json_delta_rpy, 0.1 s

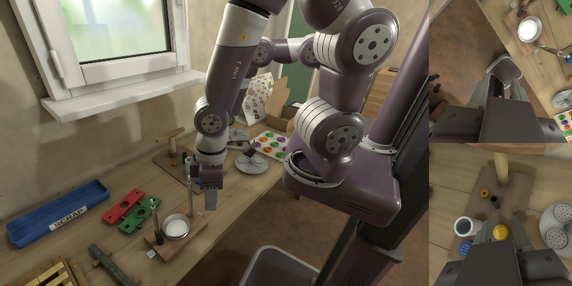R 560 -24 112, 58 18 -79, 29 -96 0, 42. L 253 332 270, 0 0 -100, 59 -81 0, 42. Base. Camera 41 639 666, 46 -71 -53, -83 -56 1

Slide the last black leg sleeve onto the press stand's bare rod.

{"right": {"position": {"x": 8.1, "y": 5.3, "z": -5.8}, "rotation": {"roll": 0.1, "pitch": -0.4, "yaw": 0.4}}}
